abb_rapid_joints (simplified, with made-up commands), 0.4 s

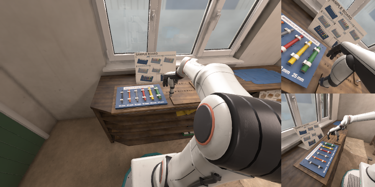R joints 22 -5 113 7 44 -47, 576 -144 99, 0 -5 -100, 100 1 0, 97, tips 21 7 176, 34 127 178, 9 125 178, -14 57 94, -30 56 85. Torso joints 284. Base. Head -7 42. Camera 24 146 578, 74 -9 -67, -12 -99 0
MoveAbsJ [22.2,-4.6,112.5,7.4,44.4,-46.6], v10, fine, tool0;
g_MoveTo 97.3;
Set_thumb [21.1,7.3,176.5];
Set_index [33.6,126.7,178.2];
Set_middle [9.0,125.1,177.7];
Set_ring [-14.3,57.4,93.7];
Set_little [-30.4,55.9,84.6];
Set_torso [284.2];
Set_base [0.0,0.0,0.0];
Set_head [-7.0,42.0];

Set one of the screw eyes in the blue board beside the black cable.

MoveAbsJ [30.4,3.7,104.0,11.6,44.7,-58.4], v300, fine, tool0;
g_MoveTo 64.6;
Set_thumb [21.2,24.7,176.5];
Set_index [33.5,108.6,178.2];
Set_middle [9.0,106.0,177.8];
Set_ring [-14.4,57.4,93.9];
Set_little [-30.2,55.5,84.3];
Set_base [-0.1,0.0,0.0];
Set_head [-7.0,41.9];
